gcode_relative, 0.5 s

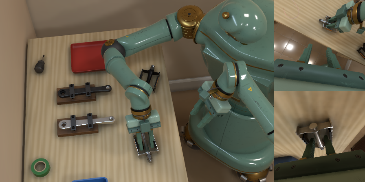R 628 -98 818, 30 38 -87, -79 62 -1, 27. L 509 23 961, 43 -25 -87, -50 -86 0, 42. Camera 1229 377 2216, -44 -37 -81, -62 78 -2

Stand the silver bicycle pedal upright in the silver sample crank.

T1 G91 G1 X-0.4 Y0.8 Z-0.3 A0.0 B0.0 C0.0 S0.3
T2 G91 G1 X0.0 Y0.1 Z0.0
